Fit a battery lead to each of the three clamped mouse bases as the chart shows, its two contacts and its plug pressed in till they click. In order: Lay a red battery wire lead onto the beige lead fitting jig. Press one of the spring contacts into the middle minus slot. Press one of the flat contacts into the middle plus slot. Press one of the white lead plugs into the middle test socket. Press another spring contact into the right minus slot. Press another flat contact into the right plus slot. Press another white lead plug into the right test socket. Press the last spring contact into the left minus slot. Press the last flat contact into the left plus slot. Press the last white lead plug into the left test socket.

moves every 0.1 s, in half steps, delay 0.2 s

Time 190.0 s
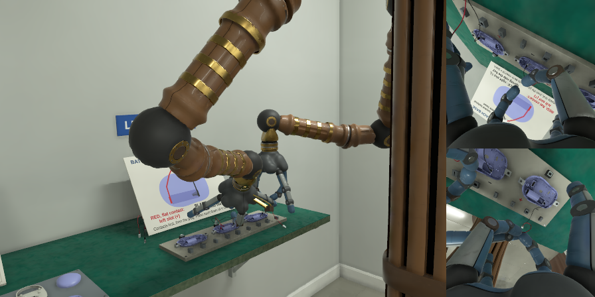C508 R538589551500600501590500544000t500490665i621501674m500508663r379500674e642533556 L504594542483570569518572432012t500516663i648500655m500484663r354500658e472515403

L505496482i489498509
R502502502 L507492481
R497508508 L507486481
R490512513t500504497 L506478485i495500504e493490493
R487514516i504499498m499496497r496500498 L506476487i507502495
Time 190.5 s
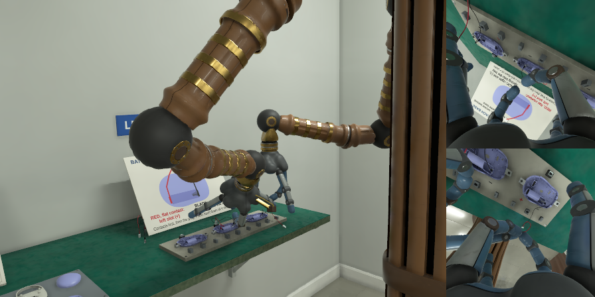C508 R538589551500600500590500544000t500492663i621501674m501508663r379500674e641533556 L505593538481570569518572433012t500516663i638498664m500484663r354500658e473515400

R490512515i506499497r494500497 L505480491i509502493
R493510509i507500496r493500496 L505486495i509501493
R497504504i506500496r494500496
hold
hold
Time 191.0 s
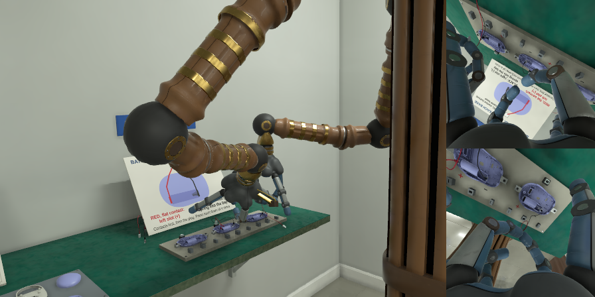C508 R535593554500600500590500544000t500492663i627500671m500508663r373500671e638533556 L506588535481570569519572433012t500516663i644500659m500484663r354500658e472513398

L497502506
L492504511
Ri500500501r500500501 L489508519
Ri499500501r501500501 L487510522
Ri498500501 L487508520
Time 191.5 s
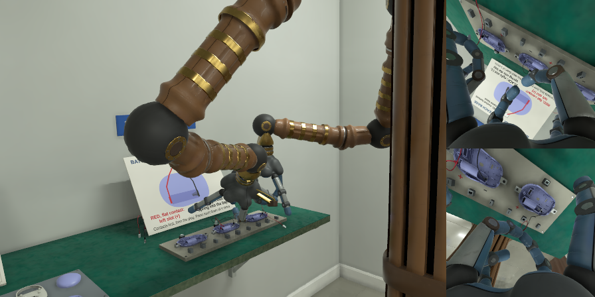C508 R535593554500600500590500544000t500492663i630500669m500508663r370500669e639533556 L504589537481570569519571433012t500516663i646500658m500484663r354500658e472513400

Rr502500501 L492504513
Ri499500501m500496497r502500501 L495502505
Ri499500501
Ri498500501r502500501
Rm500495497
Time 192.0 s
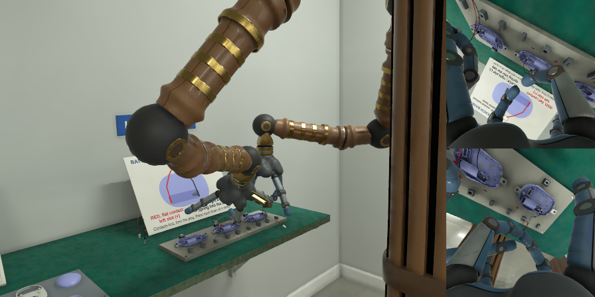C508 R535593554500600500590500544000t500492663i629500670m500508663r372500671e639533556 L501591541481570569519571433012t500516663i646500658m500484663r354500658e471514403

Ri498500501r502500501 L502498500
Ri498500501r502500501 L502500502
Rt500504497r502500501 L501504504
Ri498500501m500495496r502500501 L501508506
Ri498500501r502500501 L501510506
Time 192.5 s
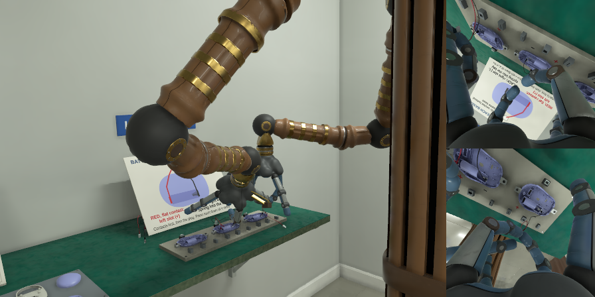C508 R535593554500600500590500544000t500492663i625500672m500508663r375500672e639533556 L501592542481570569519571433012t500516663i646500658m500484663r354500658e472514403

Ri498500501r502500501 L501512504
Ri498500501r502500502 L499512504
Ri498500501r502500502 L499512504
Ri498500501r502500501 L500512502
Rm499495496 L497512504
